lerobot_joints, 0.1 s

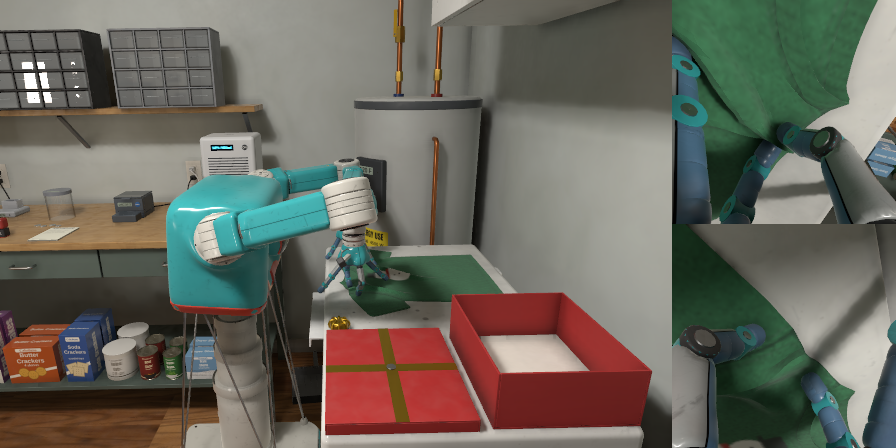R joints 107 49 -92 123 101 -71 -20, 355 -111 14, 0 0 -100, -37 93 0, 41, tips 0 -26 123, 96 0 109, 0 28 123, -95 0 109. L joints 91 43 -73 121 -87 87 -21, 353 87 13, 1 -1 -100, -47 -88 0, 1, tips 0 3 123, 81 0 120, 0 -12 123, -81 0 120. Torso joints 328. Base. Camera 306 -1214 529, 0 96 -29, 100 -1 -2
{"right_j1.pos": 107.4, "right_j2.pos": 49.4, "right_j3.pos": -92.2, "right_j4.pos": 123.0, "right_j5.pos": 101.0, "right_j6.pos": -70.8, "right_j7.pos": -19.6, "right_grip.pos": 32, "right_thumb_x.pos": 0.0, "right_thumb_y.pos": -26.4, "right_thumb_z.pos": 123.2, "right_index_x.pos": 96.2, "right_index_y.pos": 0.0, "right_index_z.pos": 108.7, "right_middle_x.pos": 0.0, "right_middle_y.pos": 27.7, "right_middle_z.pos": 122.9, "right_ring_x.pos": -95.5, "right_ring_y.pos": 0.0, "right_ring_z.pos": 109.3, "left_j1.pos": 91.5, "left_j2.pos": 43.1, "left_j3.pos": -73.2, "left_j4.pos": 120.9, "left_j5.pos": -86.8, "left_j6.pos": 87.3, "left_j7.pos": -21.5, "left_grip.pos": 1, "left_thumb_x.pos": 0.0, "left_thumb_y.pos": 2.6, "left_thumb_z.pos": 122.9, "left_index_x.pos": 80.6, "left_index_y.pos": 0.0, "left_index_z.pos": 120.2, "left_middle_x.pos": 0.0, "left_middle_y.pos": -11.8, "left_middle_z.pos": 122.9, "left_ring_x.pos": -80.6, "left_ring_y.pos": 0.0, "left_ring_z.pos": 120.2, "t1.pos": 327.7, "forward.pos": 0.0, "left.pos": 0.0, "turn_left.pos": 0.0}

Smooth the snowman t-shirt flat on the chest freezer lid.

{"right_j1.pos": 107.3, "right_j2.pos": 49.0, "right_j3.pos": -92.4, "right_j4.pos": 122.8, "right_j5.pos": 100.9, "right_j6.pos": -70.7, "right_j7.pos": -19.5, "right_grip.pos": 26, "right_thumb_x.pos": 0.0, "right_thumb_y.pos": -21.4, "right_thumb_z.pos": 123.2, "right_index_x.pos": 96.6, "right_index_y.pos": 0.0, "right_index_z.pos": 108.5, "right_middle_x.pos": 0.0, "right_middle_y.pos": 23.7, "right_middle_z.pos": 123.0, "right_ring_x.pos": -96.1, "right_ring_y.pos": 0.0, "right_ring_z.pos": 108.8, "left_j1.pos": 91.2, "left_j2.pos": 43.1, "left_j3.pos": -73.4, "left_j4.pos": 120.8, "left_j5.pos": -86.9, "left_j6.pos": 87.2, "left_j7.pos": -21.6, "left_grip.pos": 0, "left_thumb_x.pos": 0.0, "left_thumb_y.pos": -32.1, "left_thumb_z.pos": 86.7, "left_index_x.pos": 84.5, "left_index_y.pos": 0.0, "left_index_z.pos": 117.1, "left_middle_x.pos": 0.0, "left_middle_y.pos": 32.1, "left_middle_z.pos": 71.4, "left_ring_x.pos": -85.2, "left_ring_y.pos": 0.0, "left_ring_z.pos": 116.9, "t1.pos": 327.4, "forward.pos": 0.0, "left.pos": 0.0, "turn_left.pos": 0.0}
